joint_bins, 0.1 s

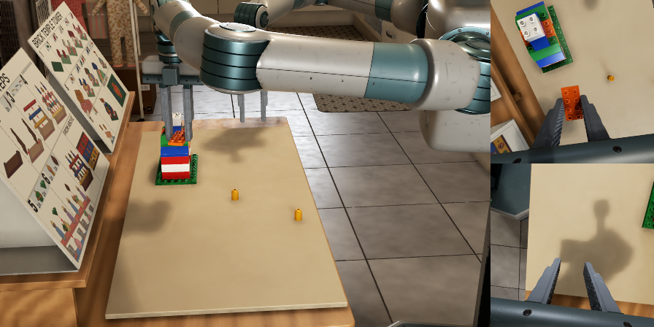R joints 95 49 -98 117 91 -85 -33, 534 -243 83, 0 0 -100, 98 19 0, 43. L joints 100 25 -94 90 -81 91 -27, 645 101 164, 0 0 -100, -100 2 0, 31. Torso joints 634. Base. Camera 289 1445 711, 14 -90 -41, -99 -15 -2

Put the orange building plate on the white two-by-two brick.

128 128 128 128 128 128 128 86 129 115 128 113 129 130 133 31 128 128 128 128
